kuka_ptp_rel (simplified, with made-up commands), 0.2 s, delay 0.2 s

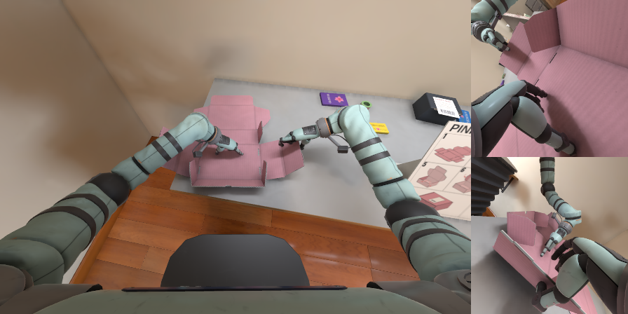R joints 30 38 -12 87 125 -99 -39, 468 -192 84, 1 32 -95, 2 95 32, 29, tips 13 11 91, 13 68 92, 5 37 62. L joints 47 24 -43 81 87 -75 -31, 494 22 10, 14 1 -99, 2 100 1, 61, tips 13 10 103, 13 -91 103, 5 -36 63. Torso joints 251. Base. Head 0 52. Camera 123 -1 583, 53 0 -85, -1 -100 0

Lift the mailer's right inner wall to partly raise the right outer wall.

R: PTP_REL {A1 1.61, A2 -1.91, A3 -0.81, A4 2.28, A5 -1.66, A6 1.90, A7 3.07}
R: GRIP(28.6)
L: GRIP(46.6)
L: SET_index({index_x -0.9, index_y 1.0, index_z 0.5})
